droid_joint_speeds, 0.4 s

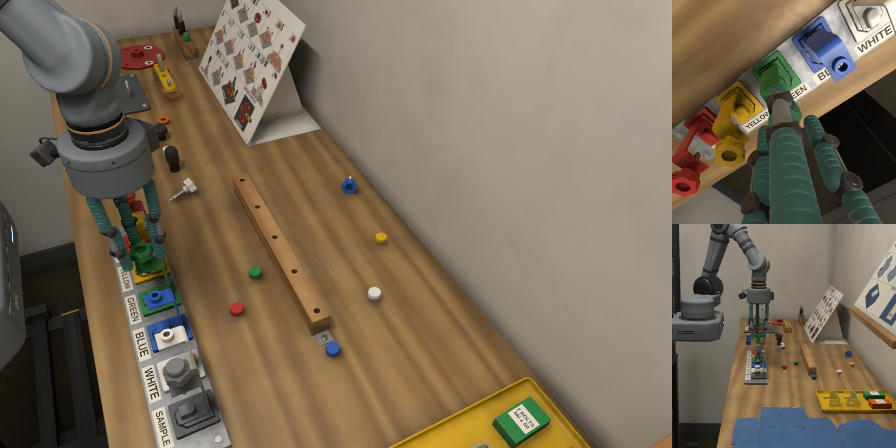R joints -79 107 9 134 -11 44 -45, 311 38 134, 0 0 -100, 10 -100 0, 39. Torso joints 787. Base. Camera 318 -529 672, 36 63 -69, 89 -46 4

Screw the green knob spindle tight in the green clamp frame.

[0.00, 0.00, 0.00, 0.00, 0.00, 0.00, -0.30, 0.79, 0.000, 0.000, 0.000, 0.000]
